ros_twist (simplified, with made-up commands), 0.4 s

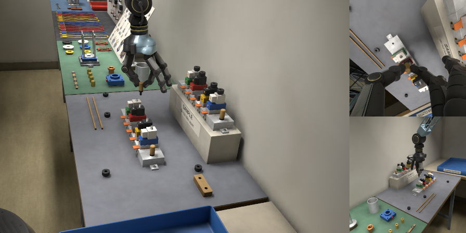R 654 -269 180, 4 -8 -100, 52 -85 9, 8, tips 0 -17 174, 30 95 176, 0 14 177, -30 94 177. Camera -73 -1199 681, 62 63 -47, 74 -66 9

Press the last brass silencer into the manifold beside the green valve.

twist: {linear: {x: 0.023, y: 0.150, z: -0.133}, angular: {x: 0.00, y: -0.01, z: 0.77}}
gripper: {position: 0.000}
thumb: {thumb_x: 0.000, thumb_y: 0.000, thumb_z: 0.000}
index: {index_x: 0.000, index_y: 0.000, index_z: 0.000}
middle: {middle_x: 0.000, middle_y: 0.000, middle_z: 0.000}
ring: {ring_x: 0.000, ring_y: 0.000, ring_z: 0.000}
